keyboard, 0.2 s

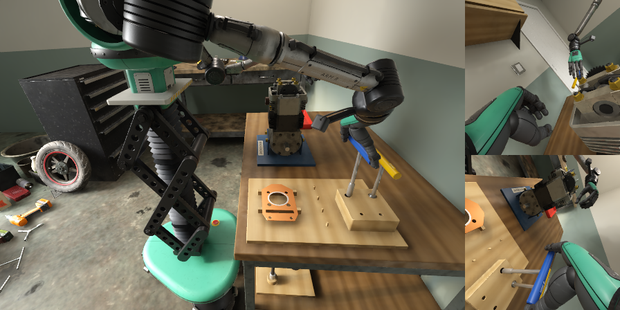R 296 282 462, 42 91 1, -3 1 100, 96, tips 16 -10 121, 22 117 119, 4 120 124, -15 130 111, -33 115 94. L 302 201 879, 27 81 -52, -35 59 73, 16, tips 15 -31 124, 21 -62 125, 4 -62 125, -12 -63 122, -28 -65 109. Base. Camera 1242, -3 51 86, 100 6 0

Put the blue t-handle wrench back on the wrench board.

R> r3 x1
